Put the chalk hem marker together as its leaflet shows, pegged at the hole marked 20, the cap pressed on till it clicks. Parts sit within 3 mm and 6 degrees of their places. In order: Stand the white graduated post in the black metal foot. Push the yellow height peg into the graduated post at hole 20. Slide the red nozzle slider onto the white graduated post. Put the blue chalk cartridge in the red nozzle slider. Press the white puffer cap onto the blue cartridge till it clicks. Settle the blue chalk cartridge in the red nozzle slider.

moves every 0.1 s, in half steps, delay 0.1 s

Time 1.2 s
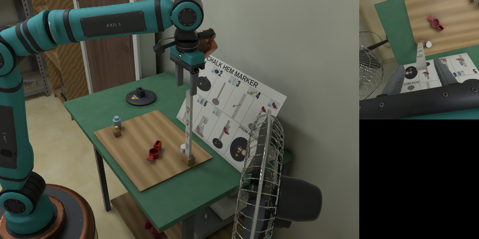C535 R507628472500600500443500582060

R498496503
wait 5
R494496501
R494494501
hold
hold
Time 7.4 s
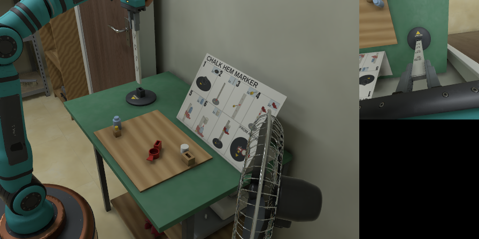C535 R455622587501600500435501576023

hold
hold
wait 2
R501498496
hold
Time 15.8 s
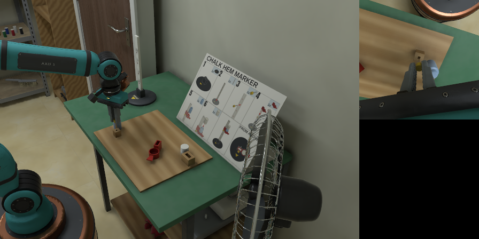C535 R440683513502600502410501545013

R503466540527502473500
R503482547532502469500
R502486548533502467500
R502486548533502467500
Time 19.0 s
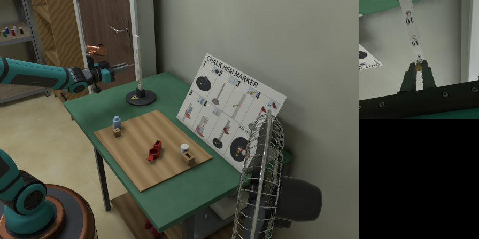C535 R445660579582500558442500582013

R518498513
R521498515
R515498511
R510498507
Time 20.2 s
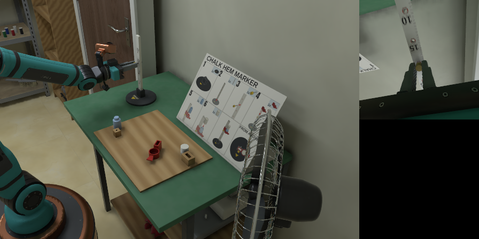C535 R454660585582500558442500582013

hold
R497498498
R494498495
hold
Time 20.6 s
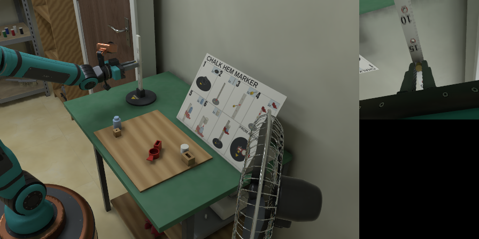C535 R454660585582500558442500582013

hold
hold
R498498499502498501521
hold
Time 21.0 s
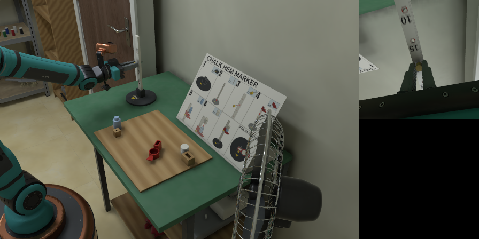C535 R454660585582500558442500582023

hold
hold
R495496496
R484496488
R472498477498500499505
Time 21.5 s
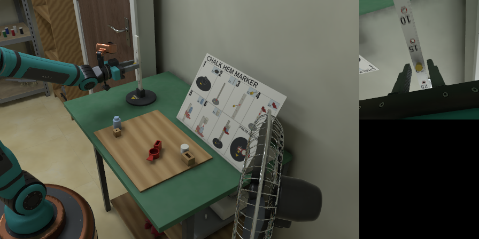C535 R453660585581500558442499581034

R455500463
R450502446494500501523
R470506429482500504500
R501516414470500508500
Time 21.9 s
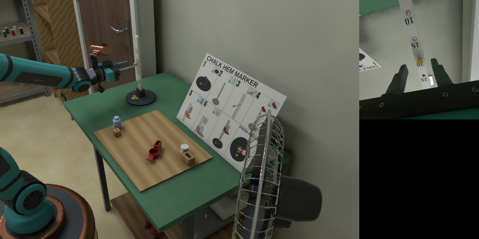C535 R446660578581501558442501581061

R526522406460500511500
R534526401457500511500
R537524398458498514500
R538524397459496515500
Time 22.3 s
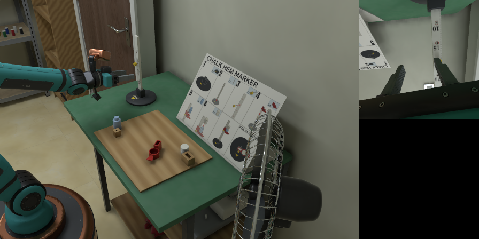C535 R451664561581520556441517579061

R541524396458496517500
R542528394460494518500
R543530390460492521500
R544528388464490523500
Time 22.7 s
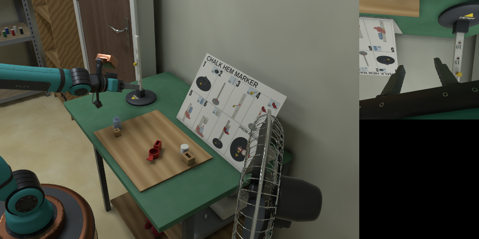C535 R457669543575541551436530570061

R542528387467486525500
R541528389471484526500
R540528391474482528500
R540526391478478531500
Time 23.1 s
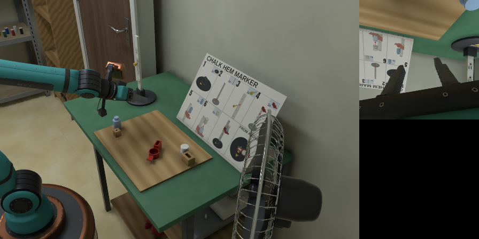C535 R465674524563561548425533557061

R539526392484474533500
R537524394489472532500
R537522398496470529500
R534520401502468528500
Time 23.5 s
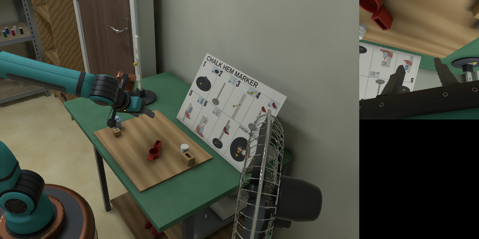C535 R471678505542576550411522541061

R531518409506468526500
R528518417508468523500
R522522432510472520500
R518528444511476515500
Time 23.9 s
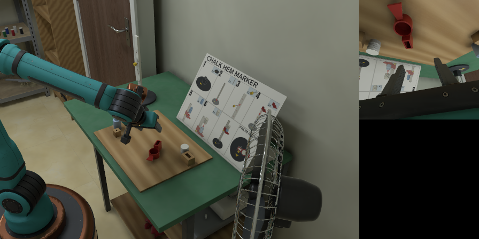C535 R477682489519578559403507523061

R512538467507486510500
R507542483504492505500
R501538496
R498528499
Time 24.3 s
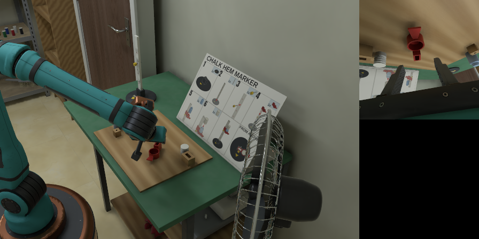C535 R479689483509576564401500514061

hold
R499506502
hold
hold
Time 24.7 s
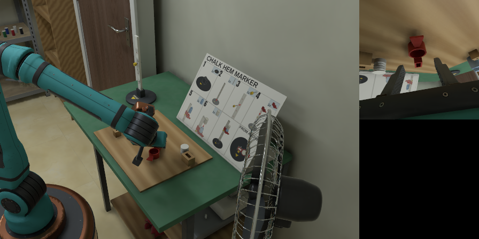C535 R479692483509576564401500514061

hold
hold
hold
R497496500
hold
R496496502
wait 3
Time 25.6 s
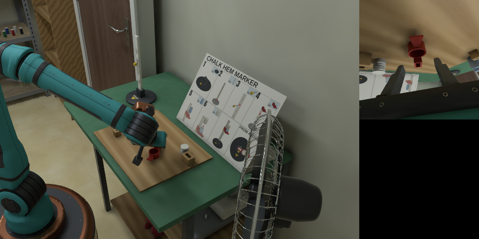C535 R479692483509576564401500514061

R497512500
R497528500
R498540499
R498540499
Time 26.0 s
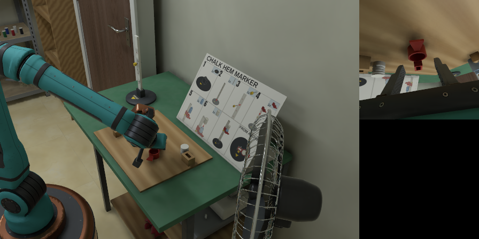C535 R479696483509576564401500514061

R498532499
R496522499
hold
R497504500
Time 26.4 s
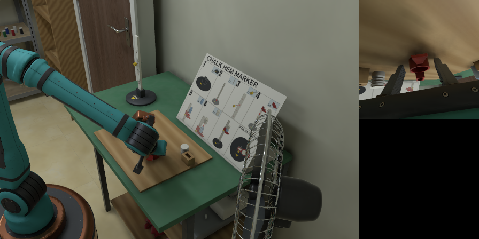C535 R479701483509576564401500514061

hold
R499498502498500499460
R497496500500500500460
R497496500500500500460
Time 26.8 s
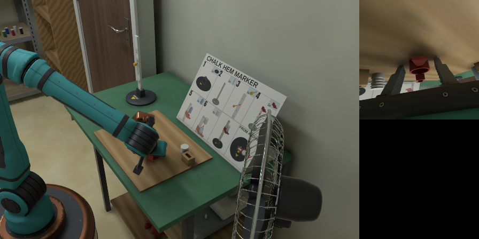C535 R479701483509577564401500514040

R497498500500502500460
hold
hold
hold
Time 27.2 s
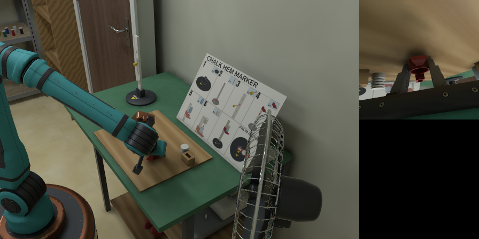C535 R479701483509577564401500515038

hold
R497478500
R498456503500498500500
R495424511500496500500
R489406522500492500500
R482394541500486500500
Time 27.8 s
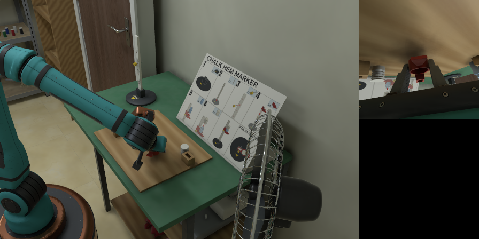C535 R479693484508577564401500513038

R475396561500480500500
R467404583500474500500
R462412593501472498500
R459418601503468500500
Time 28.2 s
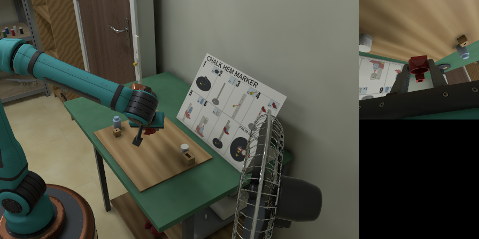C535 R474675495500577563400500501038

R458420603503468500500
R459424604502466501500
R458424603502466501500
R458422603502466501500
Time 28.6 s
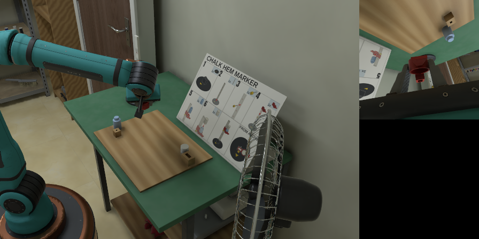C535 R467661514488577562402500481038

R459422601503468500500
R460422602503468500500
R460422602502468501500
R460422602502466501500
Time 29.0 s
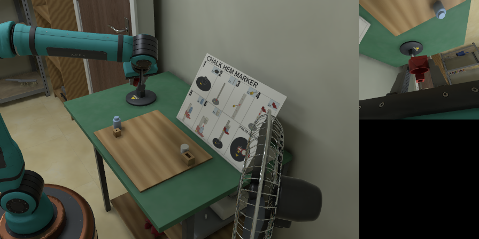C535 R460648532476577559408500462038

R459424601502466501500
R459424601503468502500
R460424599503468502500
R464426595502470501500
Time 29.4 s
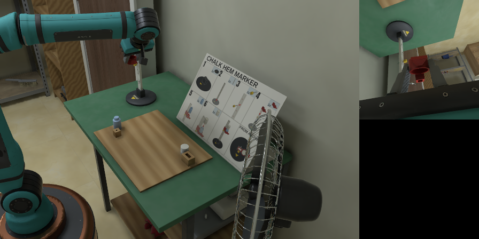C535 R453634550464577552417500444038

R470434589502472501500
R486448577502478501500
R503464564502484501500
R517480545
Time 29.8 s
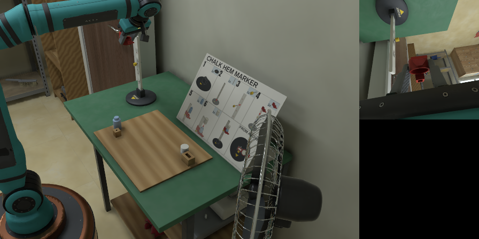C535 R449623565456577546427500431038

R519490528502496501500
hold
hold
R500498500
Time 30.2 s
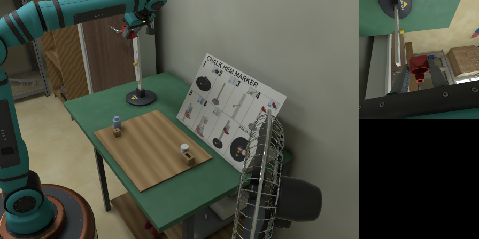C535 R452622570454577545429499429038

hold
hold
hold
hold
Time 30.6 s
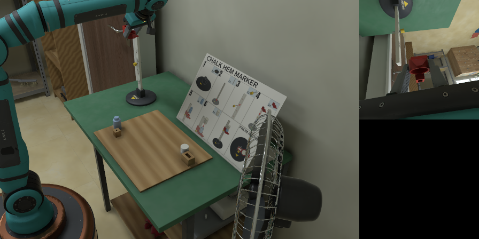C535 R452622570454577545429500429038

R498498496
hold
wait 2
R511500515501500498500
R525500533
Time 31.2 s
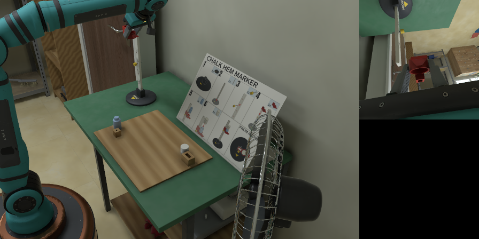C535 R452622570454577545429500429038

R538502550
R540504551503500500500
R531512540
R517518525
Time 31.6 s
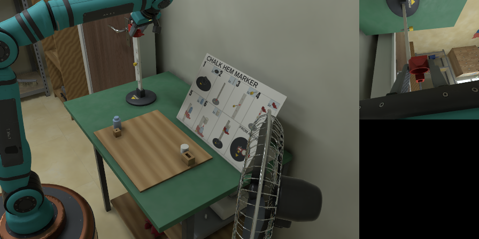C535 R458623578455577546430500429038

R505522511
R499520502501500498500
R498520499
R498522499
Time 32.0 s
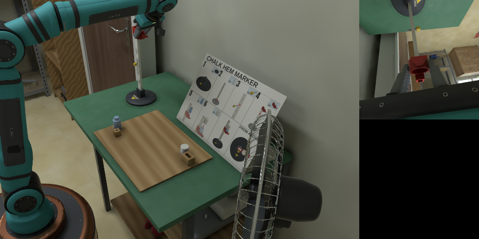C535 R460627581455576546429501429038

R498536499
R498550499
R498570499
R500584500
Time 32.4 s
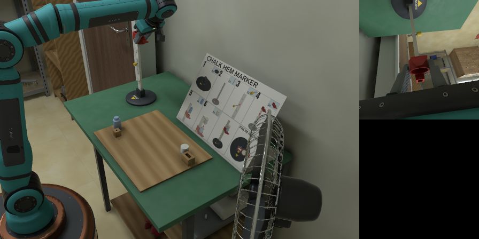C535 R460634581455576546430502429038

R500590500
R498584499
R498568499
R498552499
